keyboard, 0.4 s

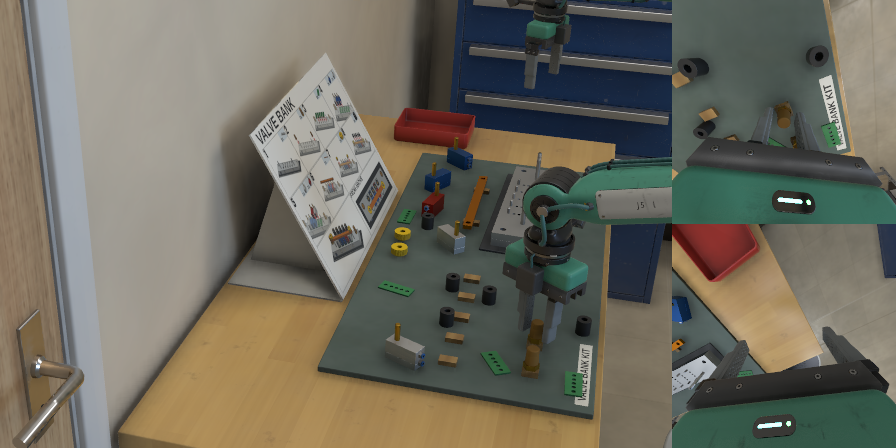R 450 686 2039, 0 100 0, 57 0 82, 110. L 309 795 1231, 0 100 0, 67 0 -74, 32. Base. Camera 837, 1 46 89, 100 -2 0

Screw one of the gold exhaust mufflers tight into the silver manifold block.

L> r2 x32
